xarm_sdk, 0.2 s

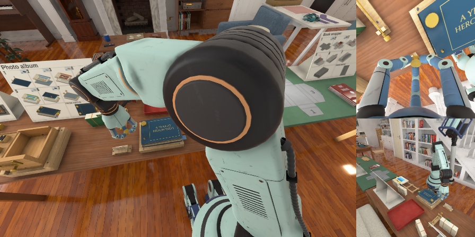R 347 376 952, -1 -1 -100, -87 -50 1, 20, tips 0 -17 146, 16 9 146, -15 9 147. Base. Head -10 55. Camera 49 197 1421, 57 -10 -82, -17 -98 0
arm.set_servo_cartesian([346.8, 376.4, 951.5, 179.3, -0.4, -60.3])
arm.set_gripper_position(117)
arm.move_thumb(0.0, -17.4, 146.5)
arm.move_index(16.2, 9.0, 146.2)
arm.move_middle(-15.1, 8.6, 146.7)
base.move(0.0, 0.0, 0.0)
head.move(-10.0, 54.9)

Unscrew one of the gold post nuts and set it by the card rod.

arm.set_servo_cartesian([361.8, 415.4, 950.5, 179.6, -0.2, -60.4])
arm.set_gripper_position(25)
arm.move_thumb(0.0, -10.2, 143.4)
arm.move_index(5.2, 1.9, 140.2)
arm.move_middle(-5.8, 3.7, 142.5)
